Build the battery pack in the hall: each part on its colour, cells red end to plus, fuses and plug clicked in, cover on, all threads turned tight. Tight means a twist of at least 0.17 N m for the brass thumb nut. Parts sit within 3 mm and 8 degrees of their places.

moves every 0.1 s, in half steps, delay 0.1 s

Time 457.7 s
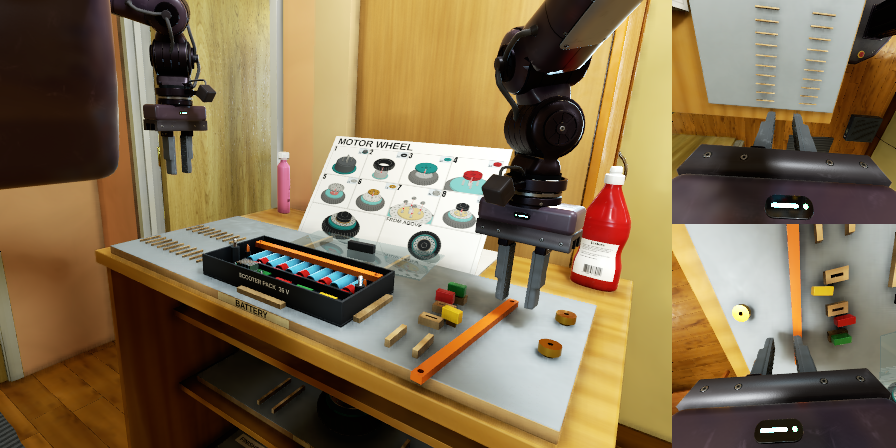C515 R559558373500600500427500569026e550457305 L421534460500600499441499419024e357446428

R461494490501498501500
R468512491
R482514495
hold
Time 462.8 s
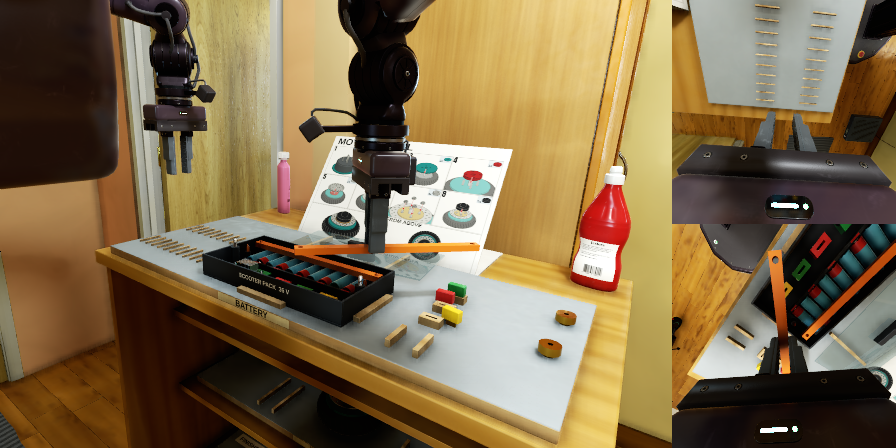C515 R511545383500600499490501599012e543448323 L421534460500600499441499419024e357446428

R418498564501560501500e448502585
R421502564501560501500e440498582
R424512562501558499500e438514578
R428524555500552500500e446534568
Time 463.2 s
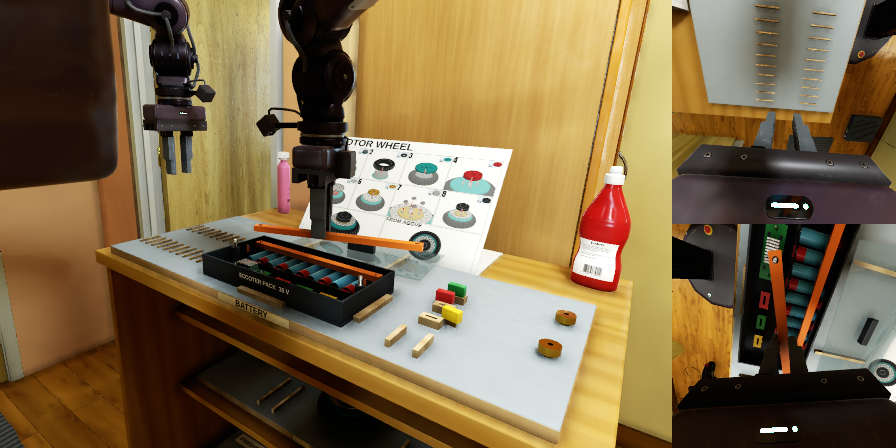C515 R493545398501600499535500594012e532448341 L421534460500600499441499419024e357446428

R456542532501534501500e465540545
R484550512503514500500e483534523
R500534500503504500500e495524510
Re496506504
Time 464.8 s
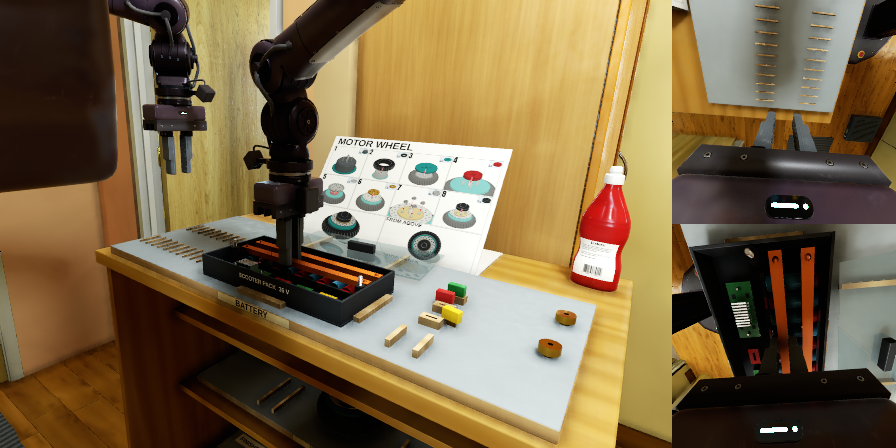C515 R483559406500600499558500581012e523459353 L421534460500600499441499419024e357447428

hold
R500502497501500501510
R500502497501500501507
hold
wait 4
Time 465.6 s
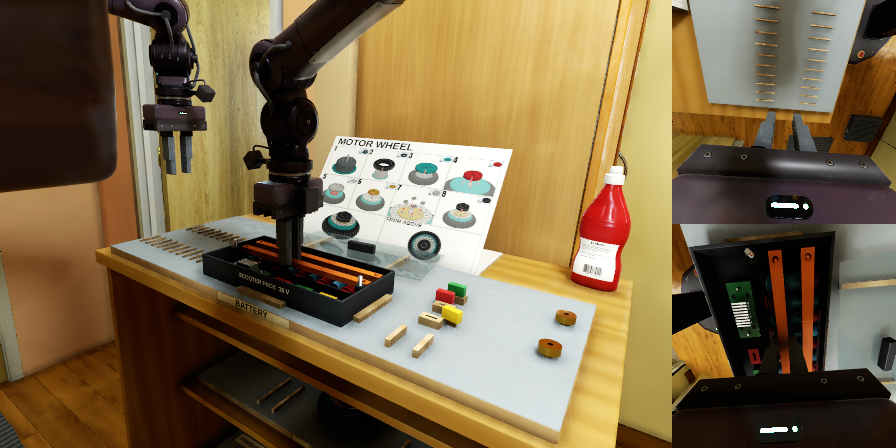C515 R483559406500600500558500581016e523459353 L421534460500600499441499419024e357447428

hold
R502492496
R508462490
R518434484500502500504
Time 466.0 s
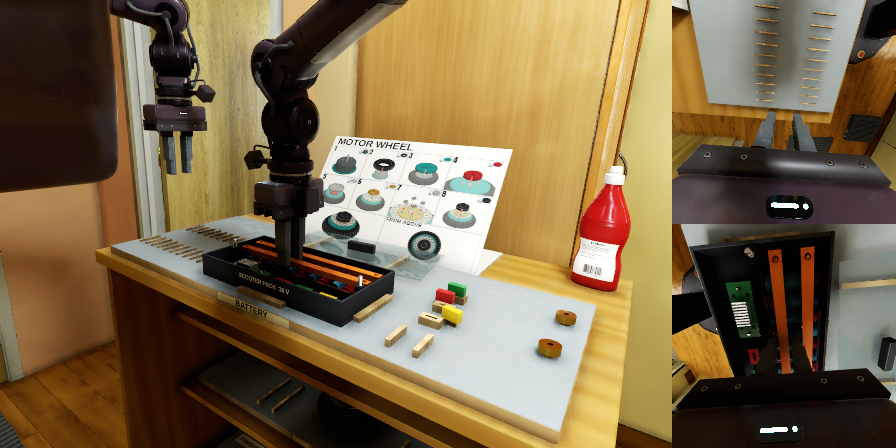C515 R483559406500600500558500581019e524459353 L421534460500600499441499419024e357447428

R545438467500506500500
R576458450500508500500
R591480439500510500500e556484430
R596494436500510500500e550490427
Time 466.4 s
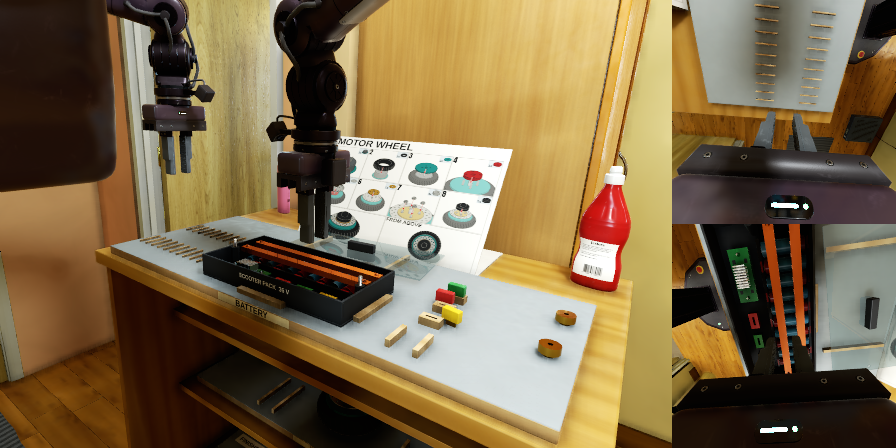C515 R495547399500600500562500578023e532452342 L421534460500600499441499419024e357447428

R596500436499510501500e546496423
R594500436500510500500e541500420
R592498438500510500500
R592498438499510499500
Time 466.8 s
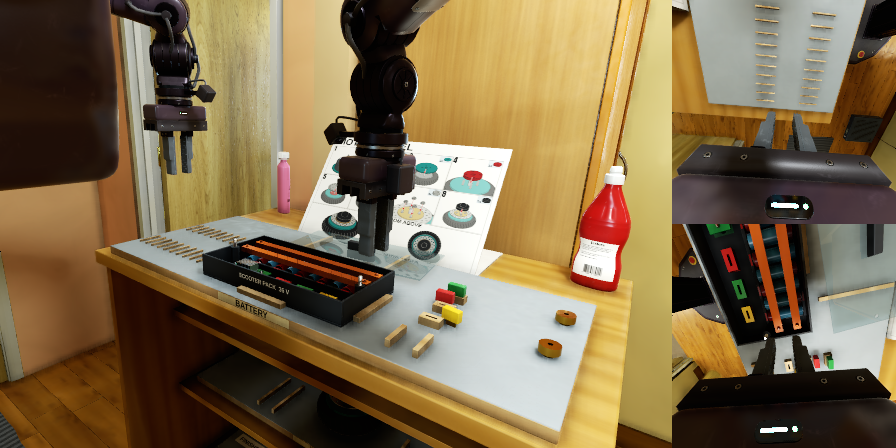C515 R516547385500600500568500573023e543450324 L421534460500600499441499419024e357447428

R594504436499512499500
R589514440500510500500
R561534458500506500500e510516461
R531548477e505516493
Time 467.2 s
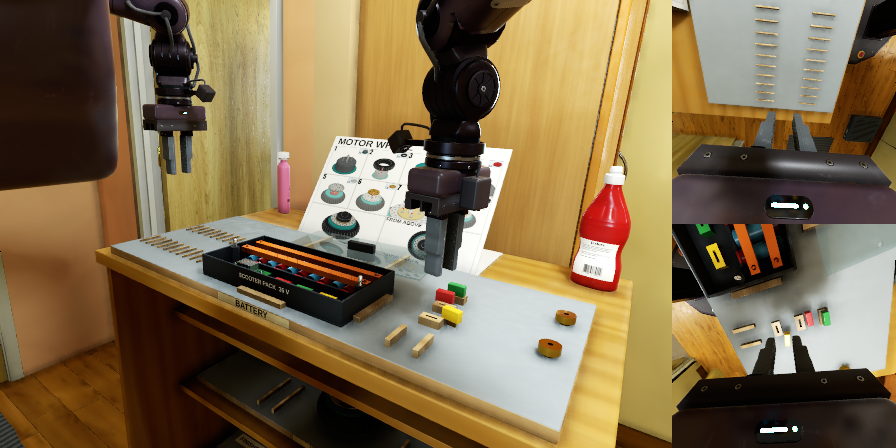C515 R536549372499600500574500568023e549453306 L421533460500600499441499419024e357446428

R510534493499502499500e503512506
Re500502508
hold
hold
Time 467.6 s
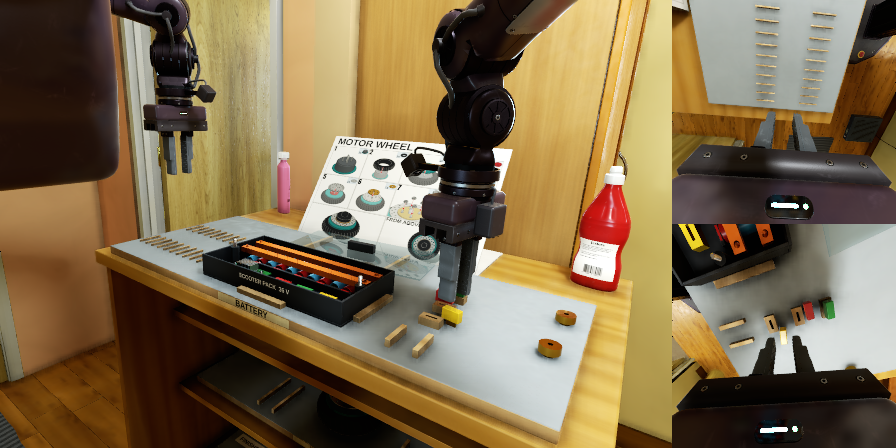C515 R538555371500600499574501567023e550455304 L421534460500600499441499419024e357446428

R499514496501500499500
R500528494503498500500
R502532496
R500526497
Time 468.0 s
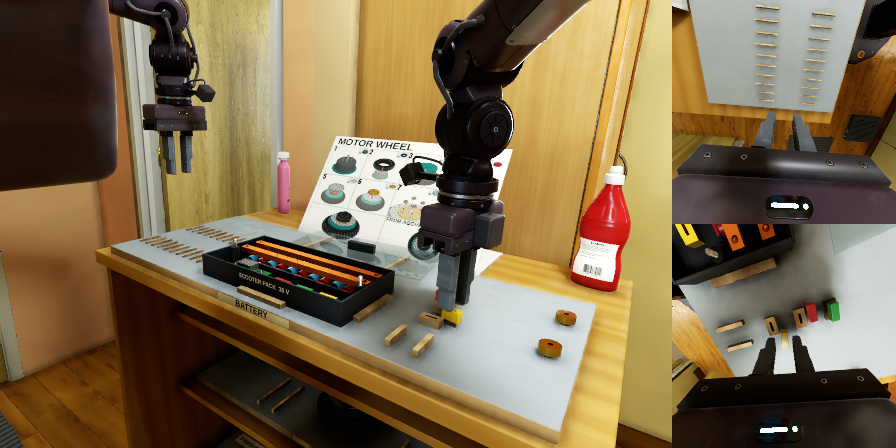C515 R538559370500600500574500568023e550456305 L421533460500600499441499419024e357447428

R499514499
hold
hold
R497498497500500500477
hold
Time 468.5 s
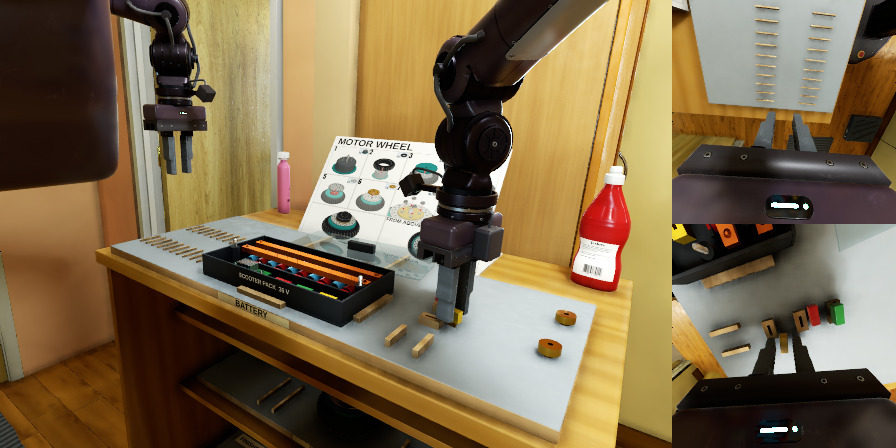C515 R538562370500600500574500568023e550458305 L421534460500600499441499419024e357447428

hold
hold
hold
hold
hold
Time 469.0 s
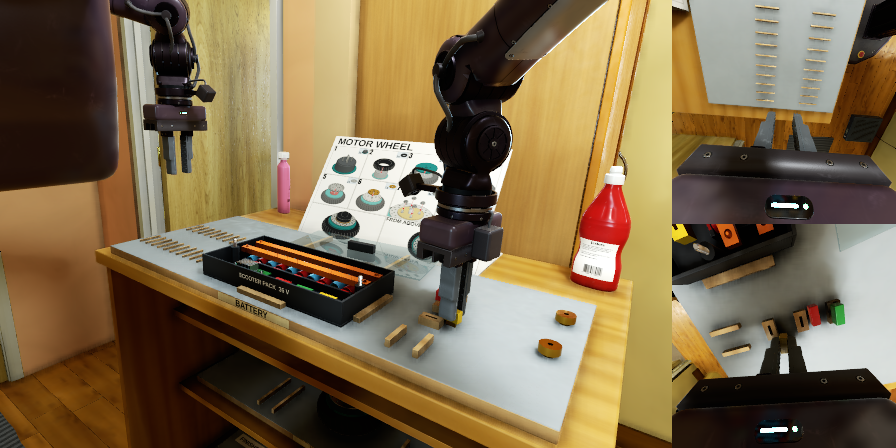C515 R538562370500600500574500568010e550458305 L421534460500600499441499419024e357447428

hold
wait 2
R496462498
R487426501501498499500
R462418505500494500500
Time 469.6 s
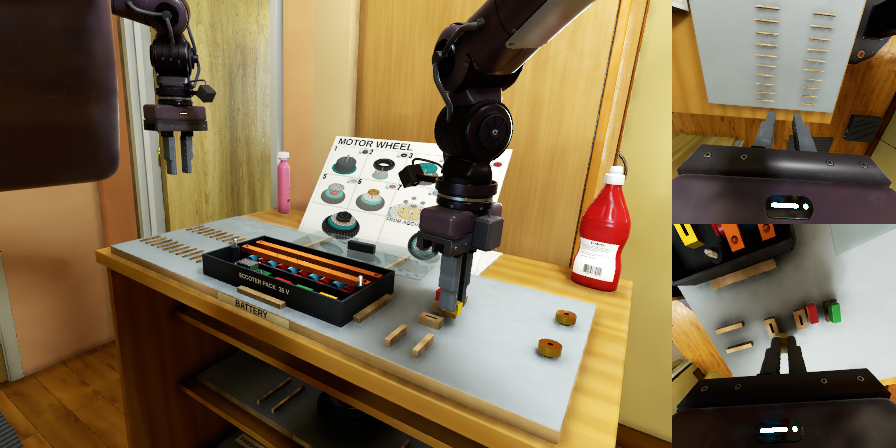C515 R538557371500600501574500568009e550457304 L421534460500600499441499419024e357447428

R433430512500490500500e487462528
R410456520499488499500e486468548
R397482524499486499500
R390498525499484501500
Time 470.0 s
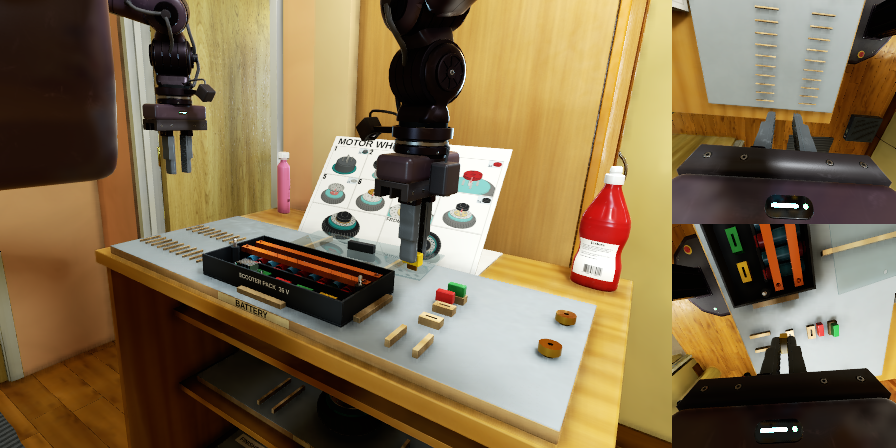C515 R522544374501600501568499573009e548449308 L421533460500600499441499419024e357446428

R394504523500484503500
R411522519501488501500
R433540512501490501500e477516561
R464542505
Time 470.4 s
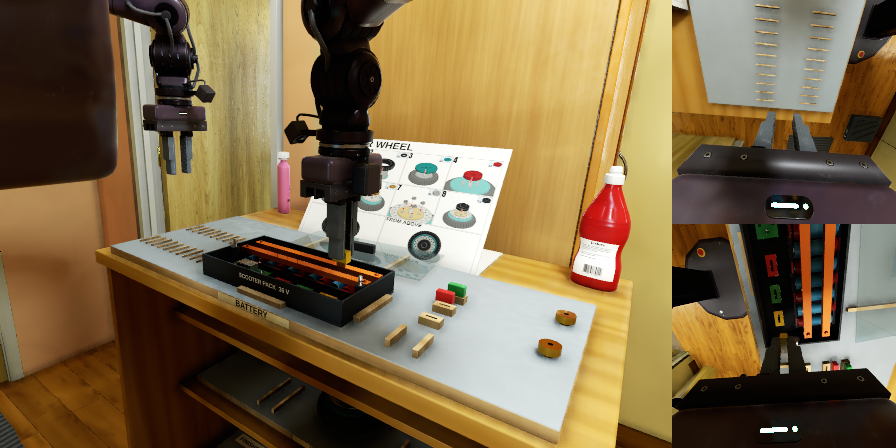C515 R500548379500600500560500580009e543450324 L421534460500600499441499419024e357446428

R490534501
R500524497
R502518496
hold
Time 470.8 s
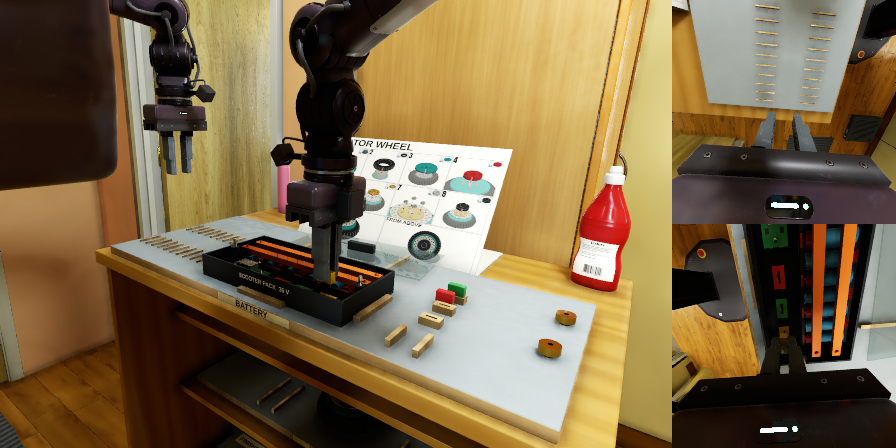C515 R498555380500600500559500581009e542454329 L421534460500600499441499419024e357446428

hold
hold
R501506499
R503514500
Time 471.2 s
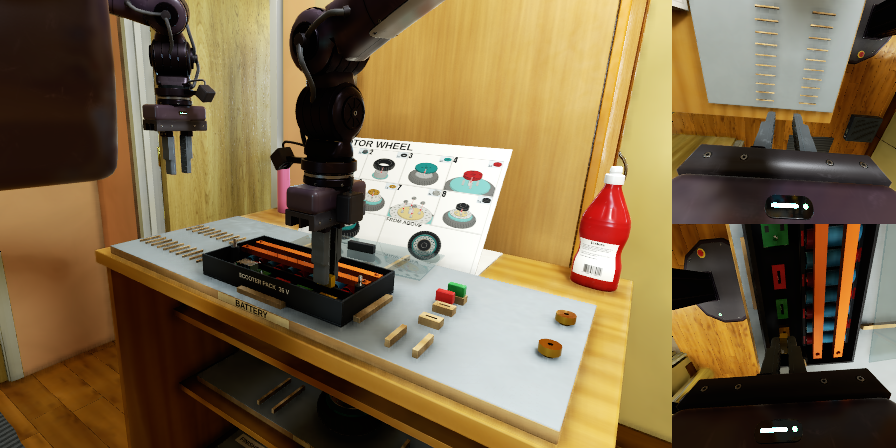C515 R498556380500600500559500581009e542455330 L421534460500600499441499419024e357447428

R501516499
R500514497
R500508497
hold
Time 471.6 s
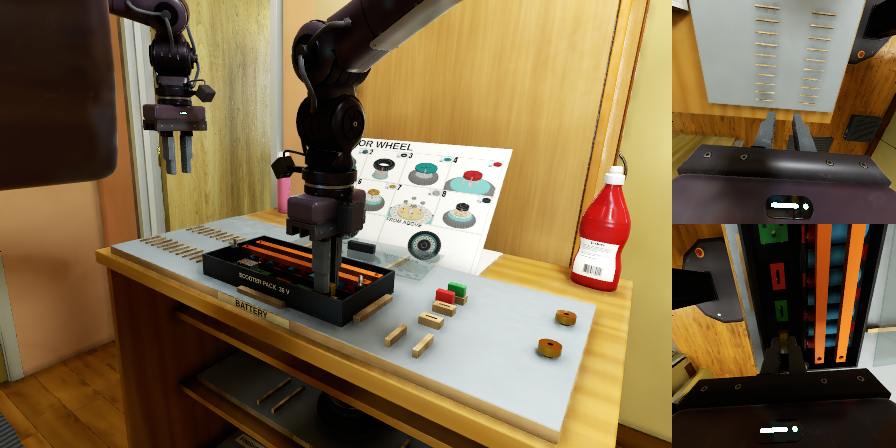C515 R498559380500600500559500581009e542456330 L421533460500600499441499419024e357446428

R501504499
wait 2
R500512497
R500520497
R500524497
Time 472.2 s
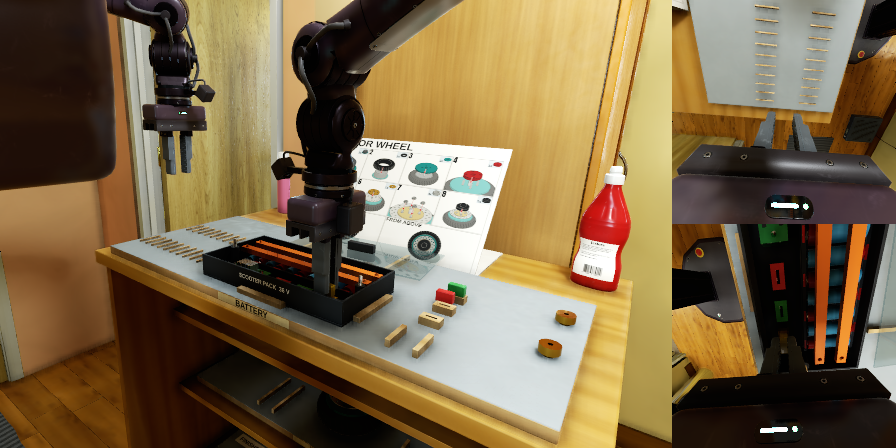C515 R498560380500600500559500581009e542457331 L421534460500600499441499419024e357446428

R500526497
R500528497
R500528497499500499500
hold
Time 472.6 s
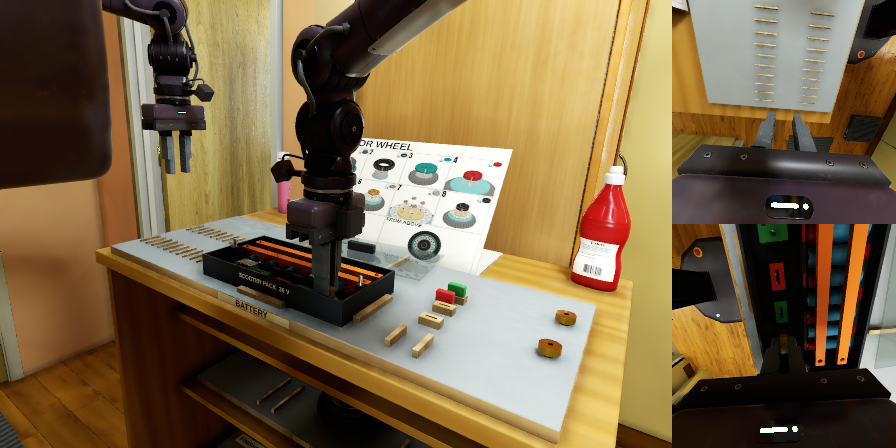C515 R498560381500600501559499581009e541457331 L421533459500600499441499419024e358446428

R502528496500500500500
hold
hold
R500514497
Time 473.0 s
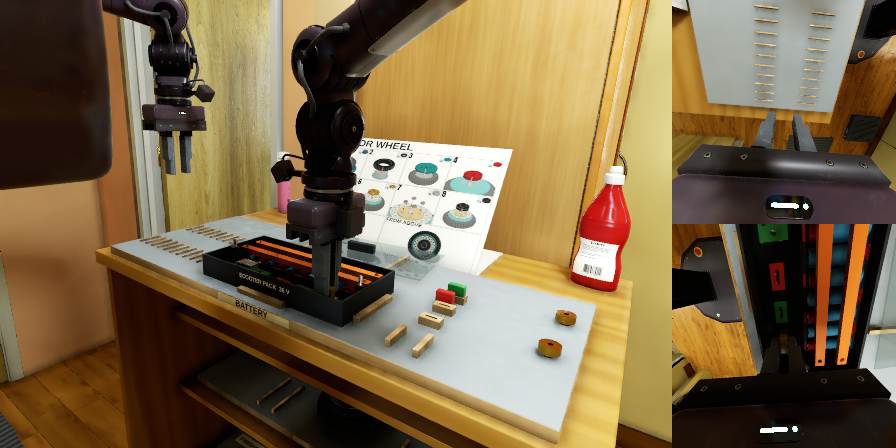C515 R498560381500600500558500581009e541458331 L421534460500600499441499419024e358446428

R500502497500500500510
R500500497500500500507
hold
hold
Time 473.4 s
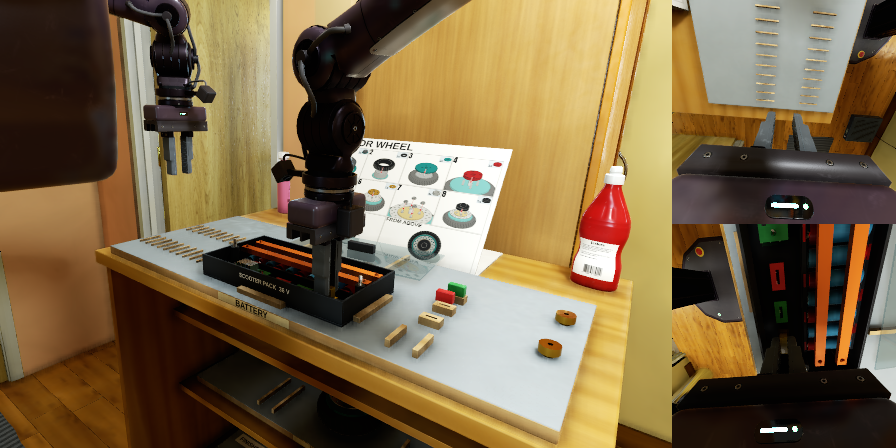C515 R498560381500600500558501581009e541458331 L421534460500600499441499419024e357447428

R500494497
R504468496e497480497
R514444498501500499503e501462483
R538440500501502499500
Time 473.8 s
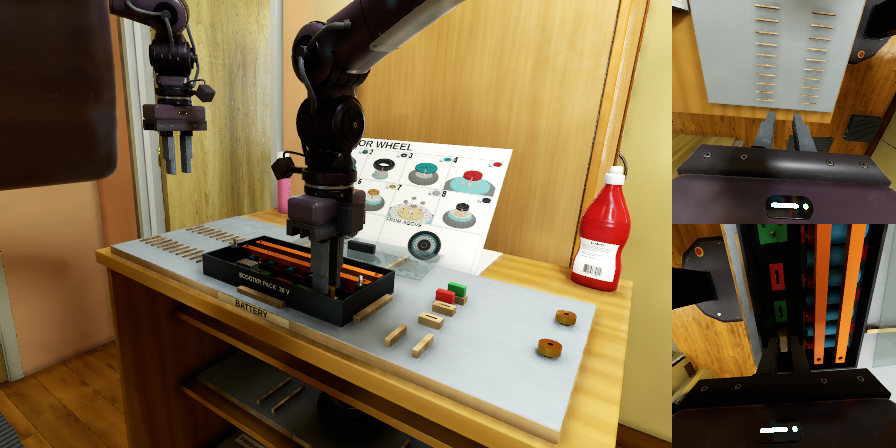C515 R498557381500600500558500581016e542456330 L421533460500600499441499419024e357446428

R565450503500504500500
R583470505499506501500
R595490506500506500500
R597498506500506500500
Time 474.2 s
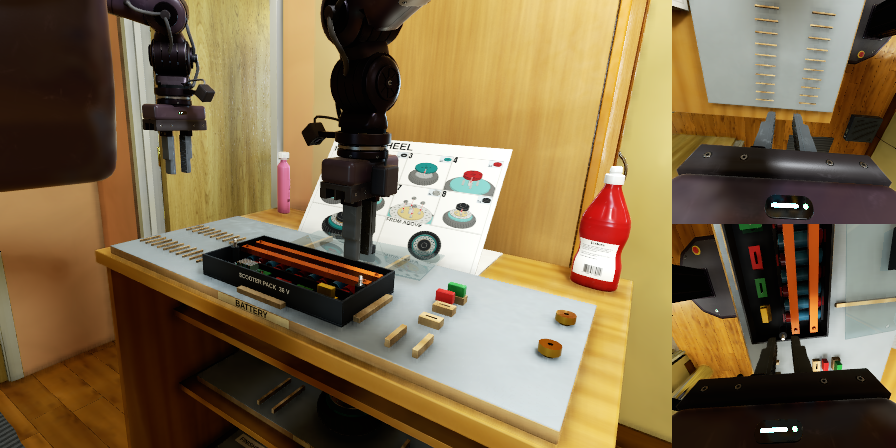C515 R511547382500600500561500580019e544450322 L421533460500600499441499419024e357447428

R595500506500506500500
R592510506500506500500
R583520505501506499500e501506501
R554534502
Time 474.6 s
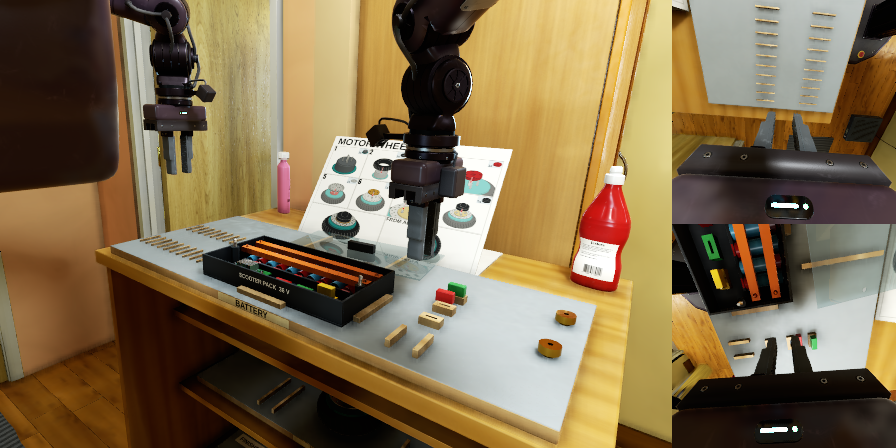C515 R532548384500600500564500577019e547451316 L421533460500600499441499419024e357447428

R524542500
R506530497499500499500
hold
hold
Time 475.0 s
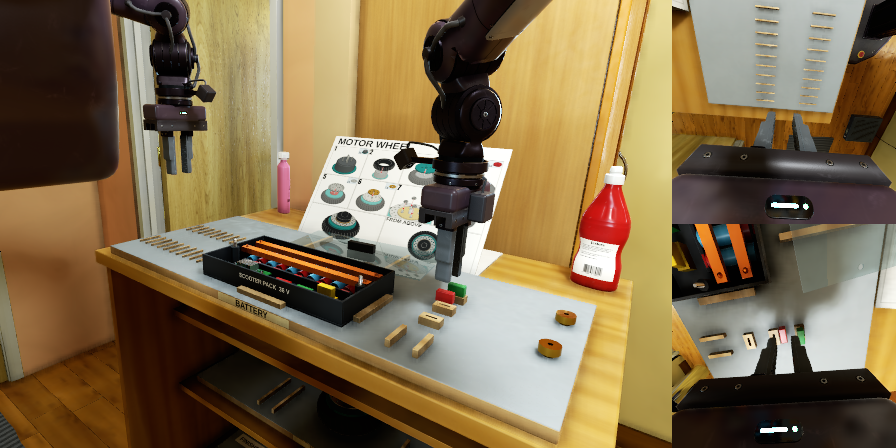C515 R540555384500600500565500576019e547454317 L421534460500600499441499419024e357446428

hold
R502516496501492501500
R500532494501484501500
R500534494500486500500
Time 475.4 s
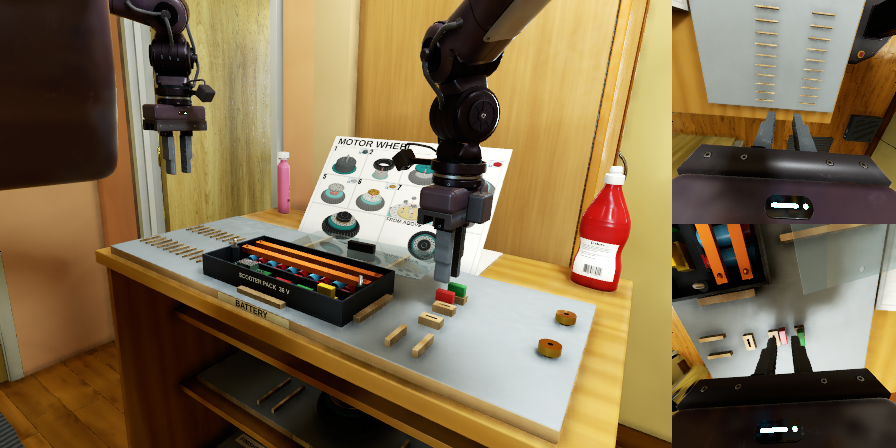C515 R540556384500600500563500577019e547454317 L421533460500600499441499419024e357446428

R499526499501492499500
R497514497
R497504497
hold
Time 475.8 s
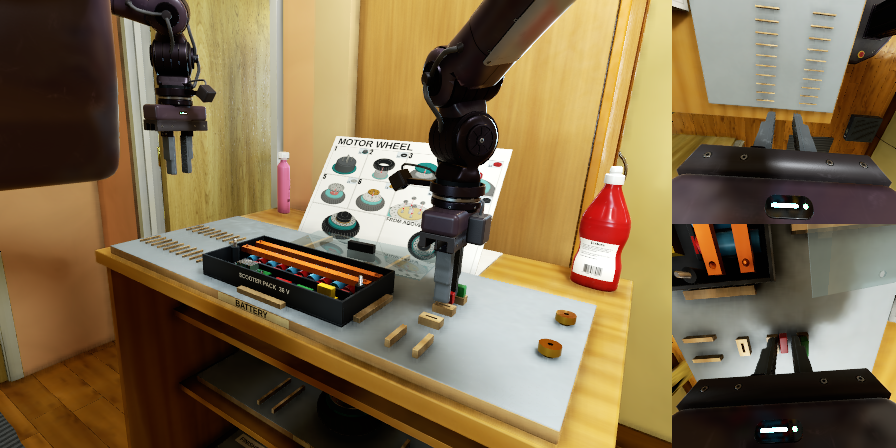C515 R540562384500600501558499582019e547457318 L421534460500600499441499419024e357446428

R500498497500500500481
hold
hold
hold
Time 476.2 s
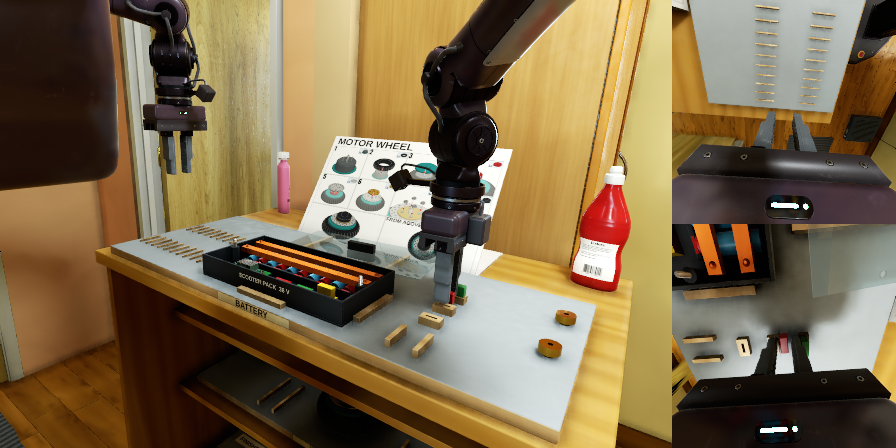C515 R540562384500600501558499582018e547457318 L421533460500600499441499419024e357446428

hold
hold
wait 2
R497466497
R490432498
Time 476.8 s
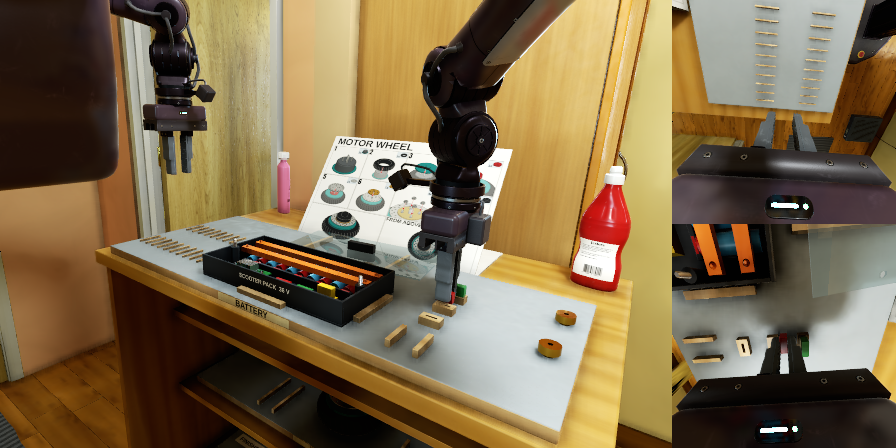C515 R539562384500600500558500582009e547457318 L421534460500600499441499419024e357446428

R467420503
R440428506e487464515
R417452510e485474528
R403480513e484490539
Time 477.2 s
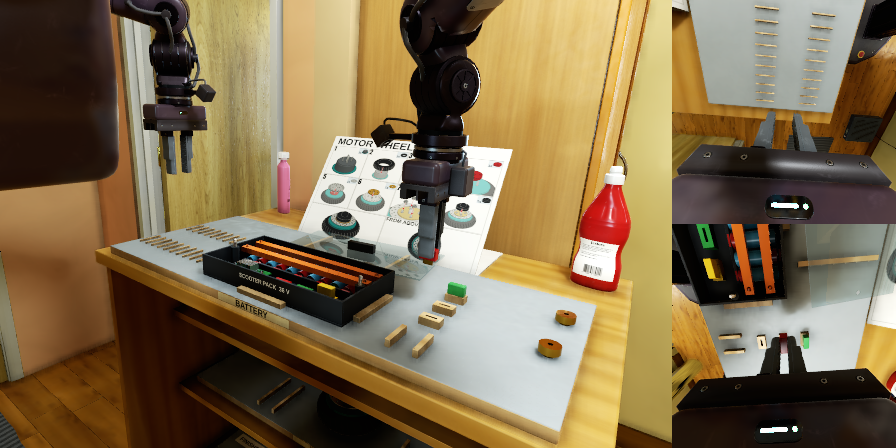C515 R530546385501600501558499582009e546450317 L421533460500600499441499419024e357446428

R396496514499502501500e481500550
R396498514e476502557
R398500512e472502558
R398500512e468502559
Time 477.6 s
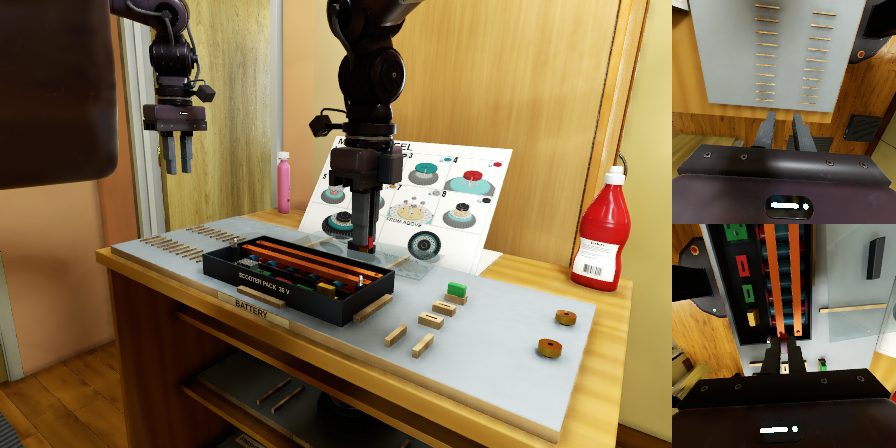C515 R508544389500600500559500581009e542448327 L421534460500600499441499419024e357446428

R396498511
R399502511e456496562
R423526508e454494556
R452546506
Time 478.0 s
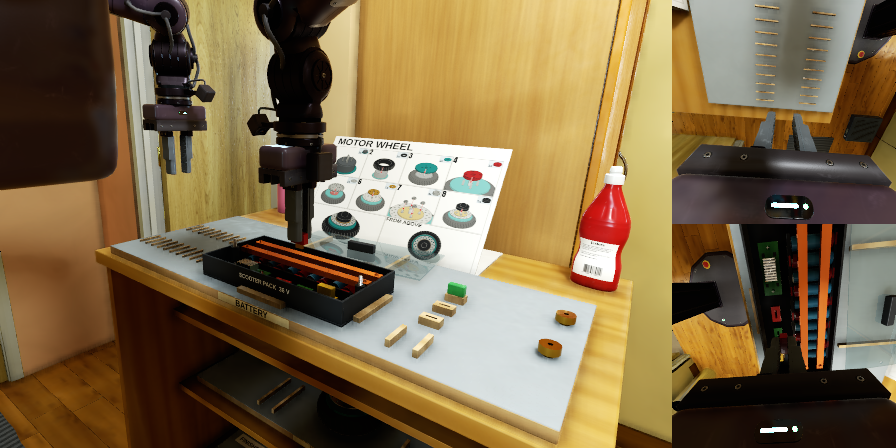C515 R485546392500600500558500581009e533448340 L421533460500600499441499419024e357446428

R477544502
R496530498
R503520497
R502516496
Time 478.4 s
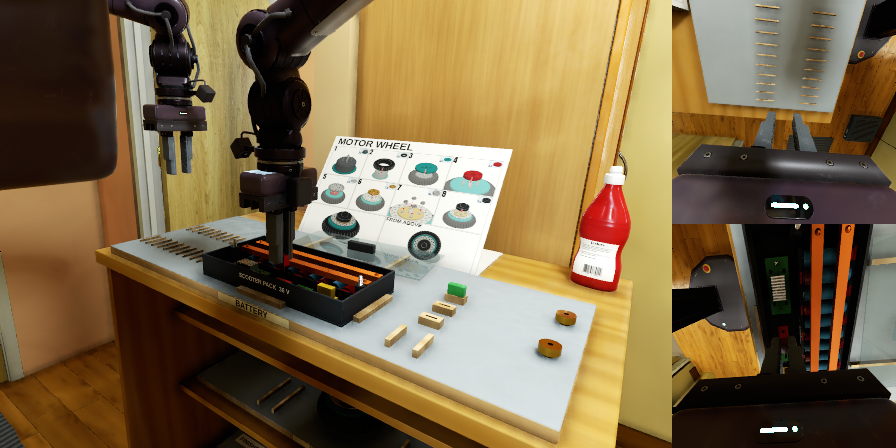C515 R481554393500600500559500581009e529451346 L421534460500600499441499419024e357446428

R499508496
hold
hold
hold
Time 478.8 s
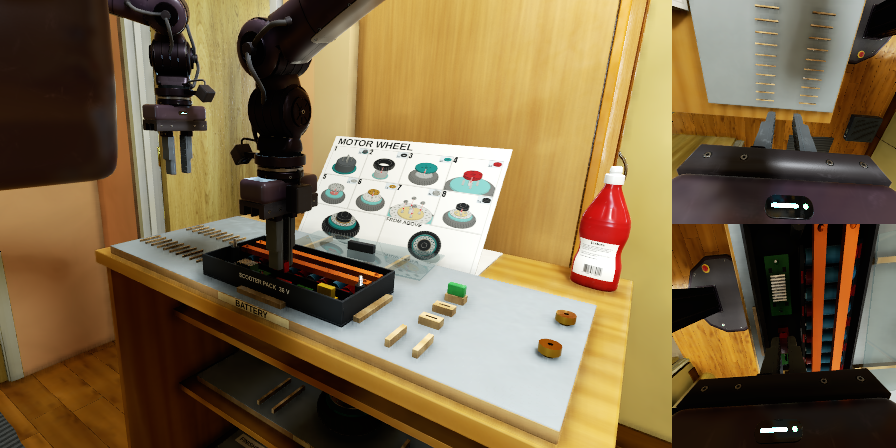C515 R481556393500600500558500581009e529453347 L421534460500600499441499419024e357446428

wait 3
R502500496
hold
hold
R500498497
hold
R500502497
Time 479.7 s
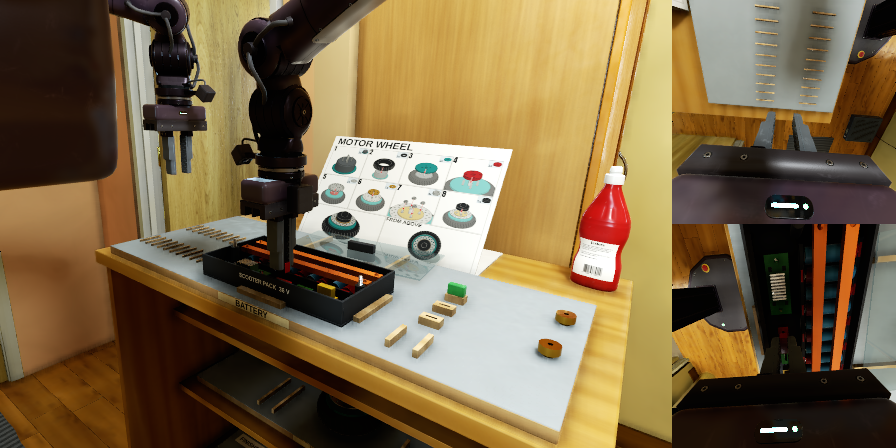C515 R481556393500600500558500581009e529453347 L421534460500600499441499419024e357446428

R500510497
R499514499
R499516499
R500512497
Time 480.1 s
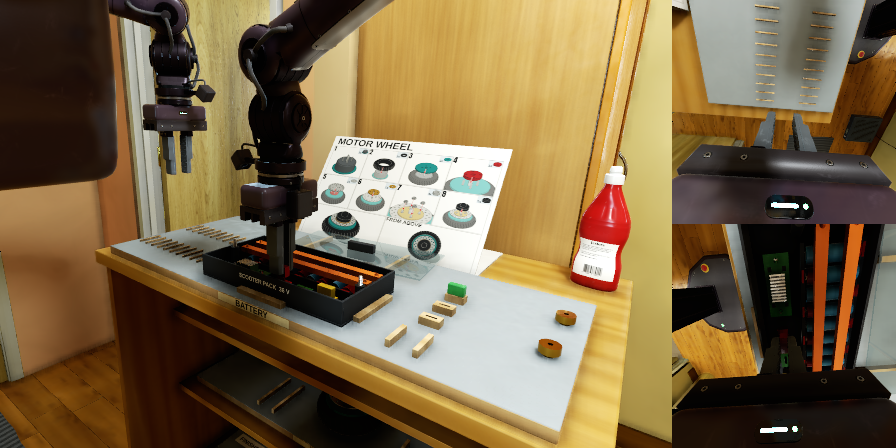C515 R481558393500600500558500581009e529454347 L421534460500600499441499419024e357446428

hold
hold
hold
R501514499
R500522497
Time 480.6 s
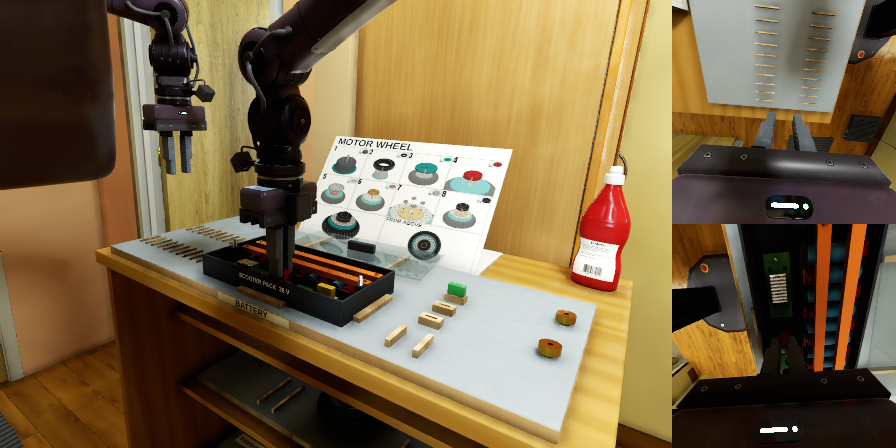C515 R481559393500600500558500581009e528455348 L421534460500600499441499419024e357446428

R500526497
R500530497
hold
hold
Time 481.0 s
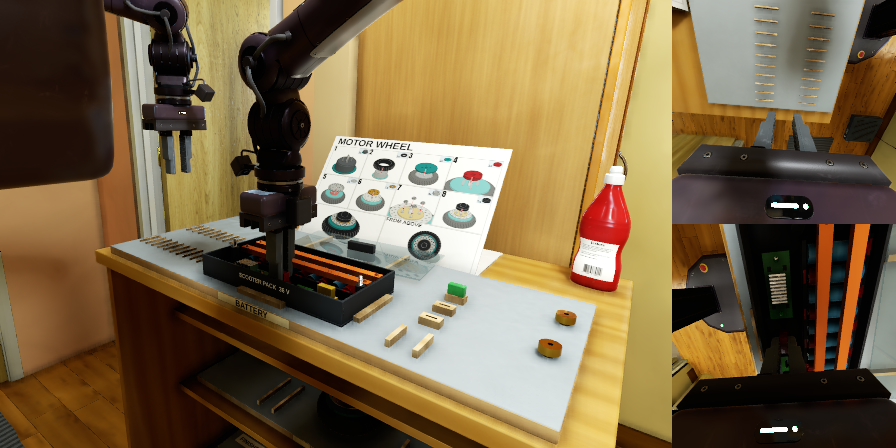C515 R481560393500600500558500581009e528456348 L421533459500600499441499419024e358446428

hold
hold
R500514497
R500502497501500501510e501498499
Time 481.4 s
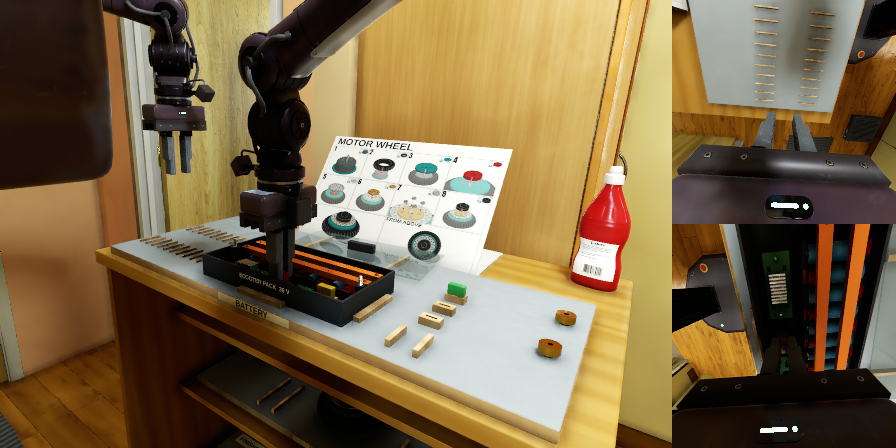C515 R481560393500600500558500581009e528456348 L421534460500600499441499419024e358446428

R500500497501500501507e497494500
Re500498500
hold
hold
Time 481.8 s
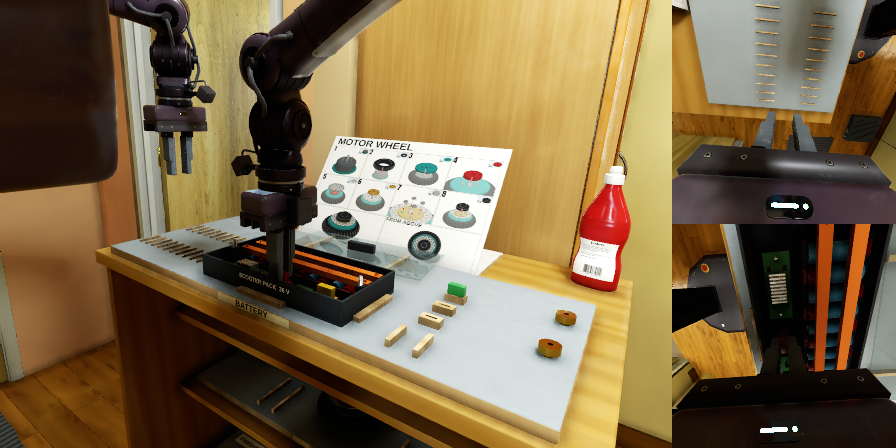C515 R481560393500600500558500581015e528455348 L421534460500600499441499419024e357447428

hold
R503492497
R509462498
R520434495500500500507
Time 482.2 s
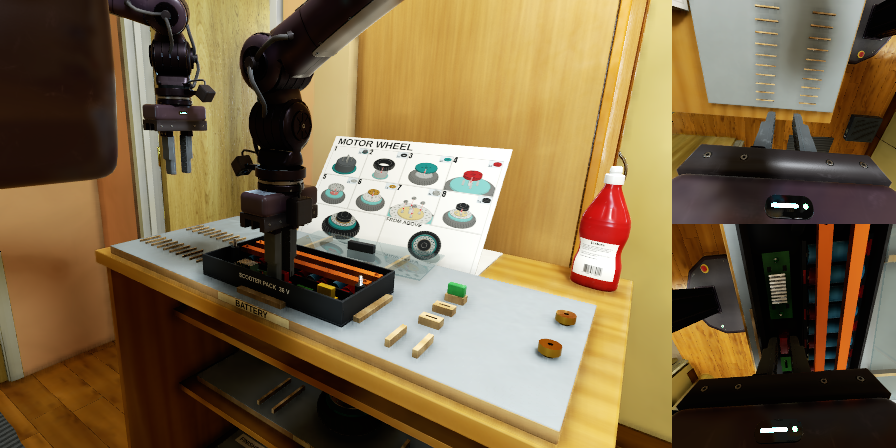C515 R481560393500600500558500581016e529455348 L421534460500600499441499419024e357446428

R553438493
R587456491
R605478491500500500500e534480445
R611494491e529488449
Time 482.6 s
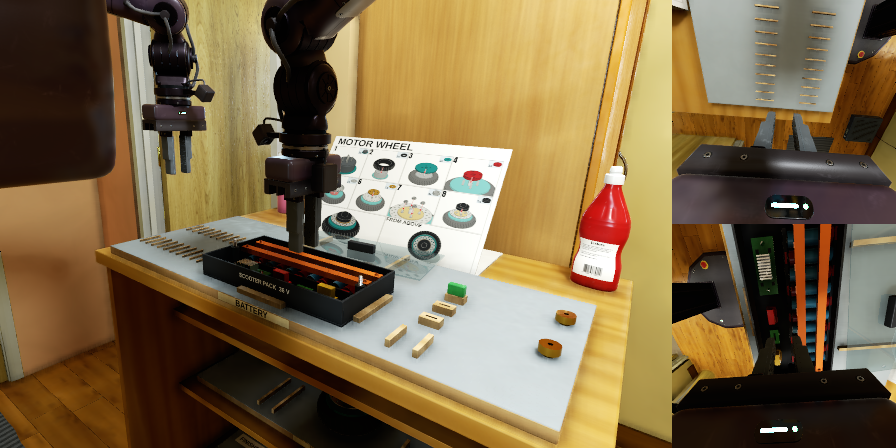C515 R492548392500600500558500581023e534448338 L421533460500600499441499419024e357446428

R611500491e526498454
R609500489e522498459
R609498489e519500464
R611500491
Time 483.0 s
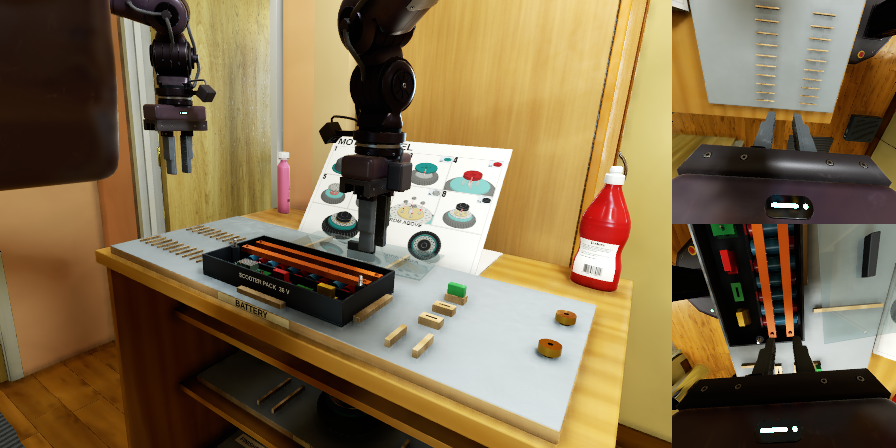C515 R517547391499600500558500581023e541446327 L421534460500600499441499419024e357446428

R609506489
R602514491
R573534493e510536499
R537548496
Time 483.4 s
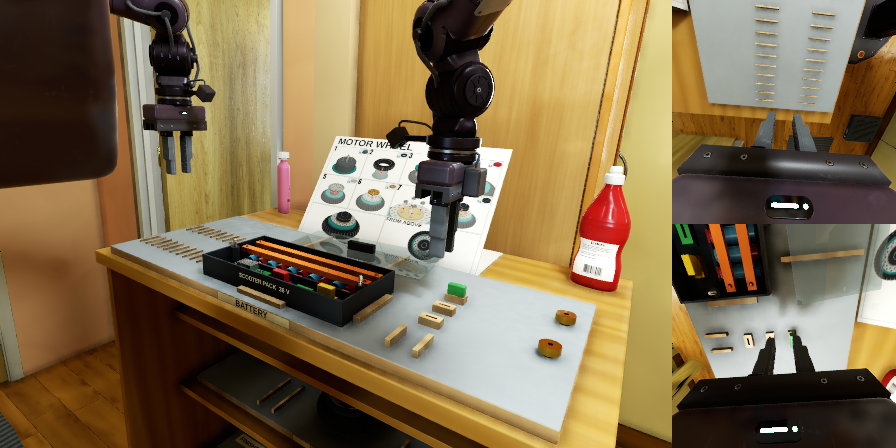C515 R541548389499600500558500581023e544448320 L421533460500600499441499419024e357446428

R511534498500498497500
hold
R497500497
hold
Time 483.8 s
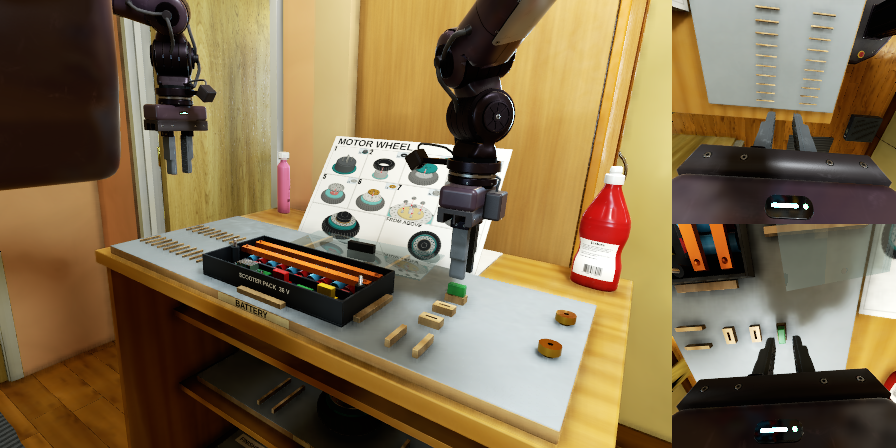C515 R546555389500600500558500582023e545453321 L421534460500600499441499419024e357446428

hold
hold
hold
hold
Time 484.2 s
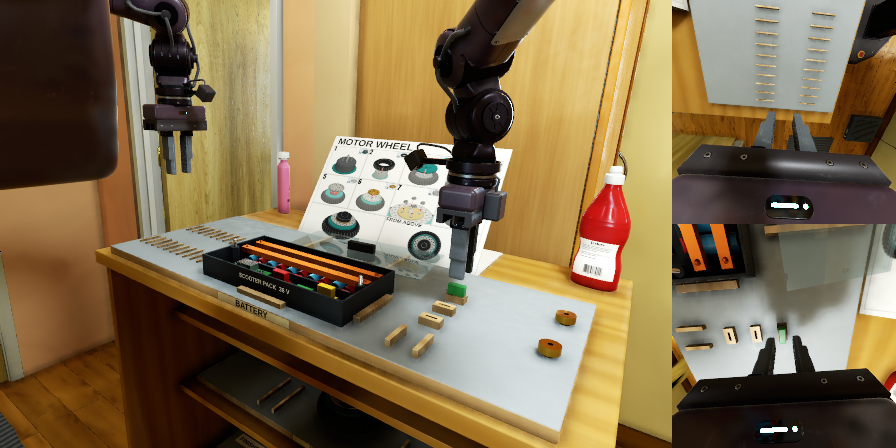C515 R546555389500600500558500582023e545453321 L421533460500600499441499419024e357446428

hold
R494514497
R492528497500502503500
R493532498
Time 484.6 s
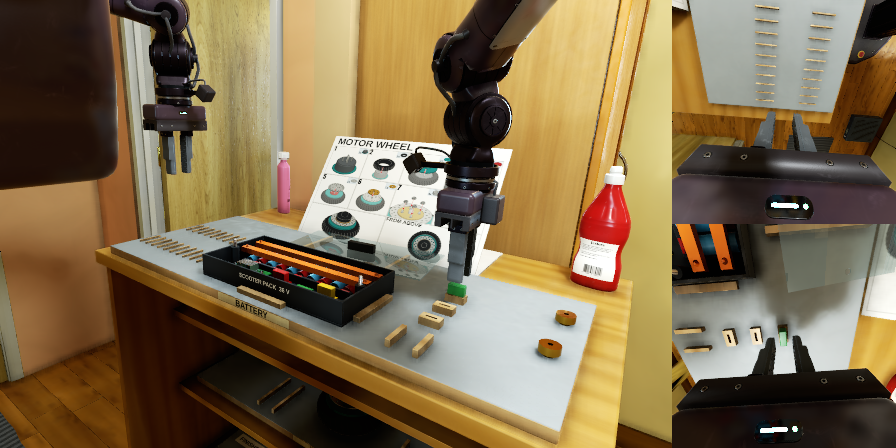C515 R545558389500600500558500582023e545454321 L421533460500600499441499419024e357446428

R497526500500500500500
R500514497
hold
hold
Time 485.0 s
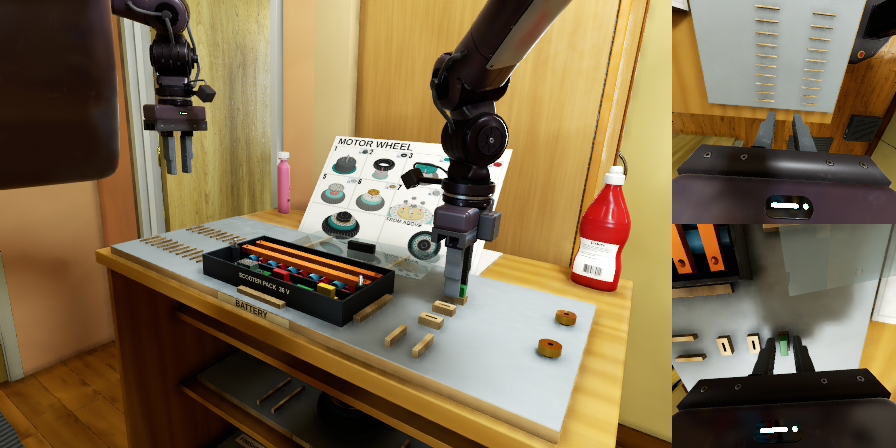C515 R545562389499600500558500581023e545457323 L421534460500600499441499419024e357446428

R497498497500500500477
hold
hold
hold
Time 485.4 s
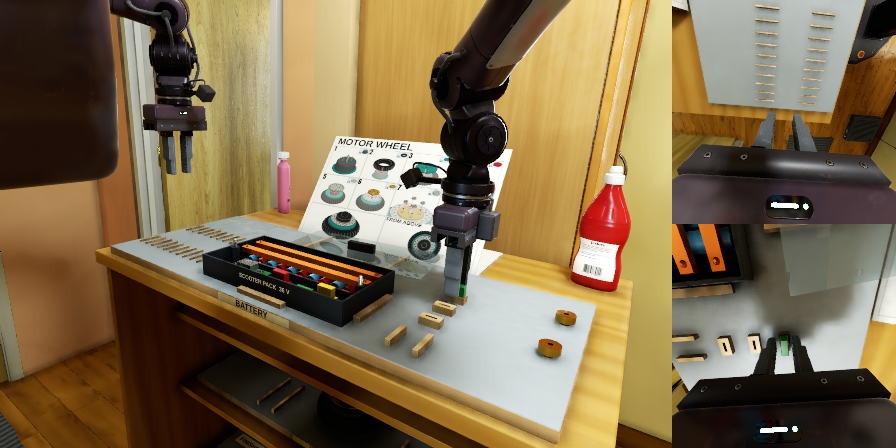C515 R544562389499600500558501581014e545457323 L421533460500600499441499419024e357446428

hold
hold
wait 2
R497466497
R492434497
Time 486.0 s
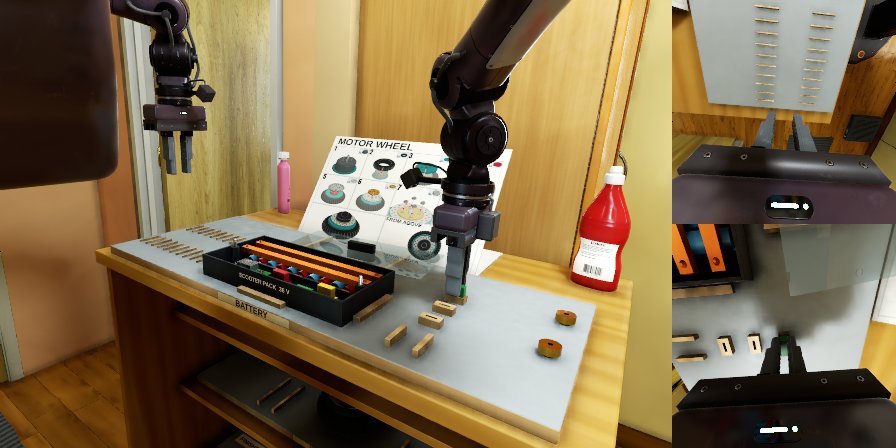C515 R544562389500600500558501581009e545457323 L421534460500600499441499419024e357446428

R469422496
R445428493
R422450495e490472507
R407476496e488484519
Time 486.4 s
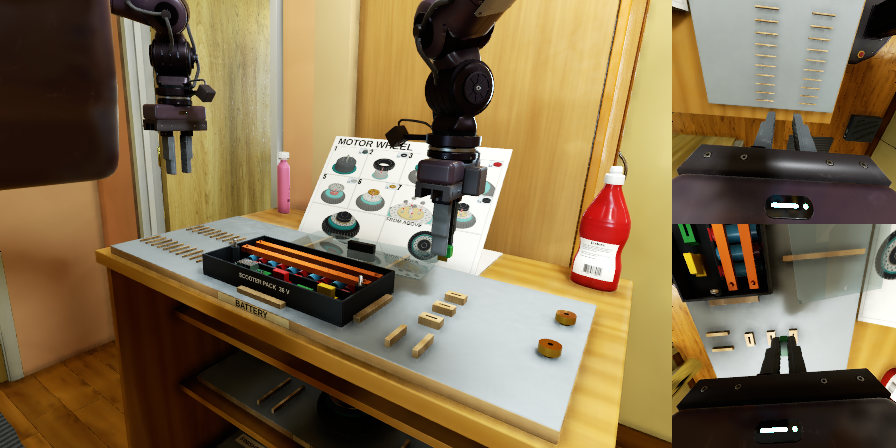C515 R536546389500600500558500581009e545450320 L421533460500600499441499419024e357446428

R400492497e489496526
R398498495e489500529
R400500494e486500535
R398500492e481502542
